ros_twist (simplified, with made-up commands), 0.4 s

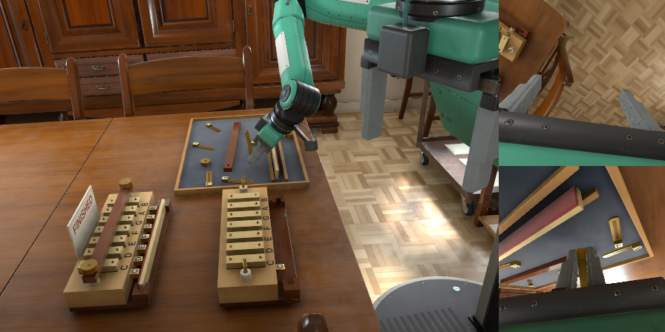R 535 -256 55, 48 -33 -81, 57 82 0, 13. L 483 399 388, 0 0 -100, -33 94 0, 110. Base. Camera 685 733 576, -12 -87 -48, -98 17 -6

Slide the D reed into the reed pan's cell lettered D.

right_twist: {linear: {x: 0.002, y: -0.001, z: 0.004}, angular: {x: -0.18, y: -0.28, z: 0.11}}
right_gripper: {position: 0.000}
left_twist: {linear: {x: 0.000, y: 0.000, z: 0.000}, angular: {x: 0.00, y: 0.00, z: 0.00}}
left_gripper: {position: 0.110}
cmd_vel: {linear: {x: 0.000, y: 0.000}, angular: {z: 0.000}}
